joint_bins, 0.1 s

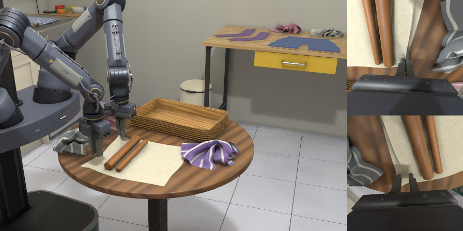R joints -4 48 15 103 -45 45 -27, 449 -88 43, 0 0 -100, 98 -20 0, 20. L joints -9 48 10 104 -42 43 -35, 442 79 43, 0 0 -100, -100 -6 0, 2. Torso joints 439. Camera 1275 -1134 731, -42 82 -39, 89 45 0

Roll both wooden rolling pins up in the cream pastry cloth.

126 127 125 129 131 127 139 58 128 128 128 128 128 128 128 1 128
